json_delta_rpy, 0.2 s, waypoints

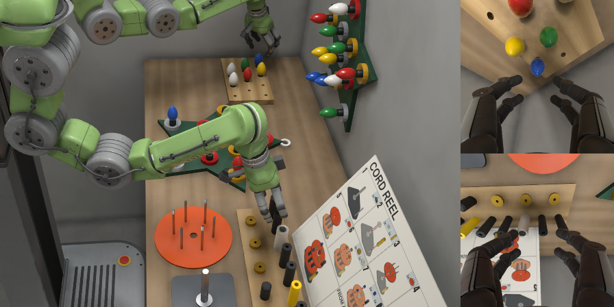R 541 -270 972, 34 0 -94, 0 100 0, 61, tips 18 -38 147, 18 38 147, -18 38 147, -18 -37 146. L 642 467 937, 24 24 -94, -71 71 0, 48, tips 18 32 146, 18 -32 147, -18 -32 146, -18 31 146. Base. Camera 292 -1079 1879, 13 73 -67, 99 -12 6

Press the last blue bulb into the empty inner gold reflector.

{"right": {"position": {"x": -0.1, "y": 0.0, "z": 0.0}, "thumb": {"thumb_x": 0.0, "thumb_y": -0.3, "thumb_z": 0.2}, "index": {"index_x": 0.0, "index_y": -0.1, "index_z": 0.1}, "middle": {"middle_x": 0.0, "middle_y": 0.3, "middle_z": 0.0}, "ring": {"ring_x": 0.0, "ring_y": -0.3, "ring_z": 0.0}}, "left": {"position": {"x": 0.2, "y": -0.6, "z": -19.0}, "grip": 0.29, "thumb": {"thumb_x": 0.0, "thumb_y": -8.0, "thumb_z": 0.0}, "index": {"index_x": 0.0, "index_y": 8.5, "index_z": 0.0}, "middle": {"middle_x": 0.0, "middle_y": 8.0, "middle_z": 0.0}, "ring": {"ring_x": 0.0, "ring_y": -8.0, "ring_z": 0.0}}, "base": {"forward": 0.1, "left": 0.0, "turn_left": 0.0}}
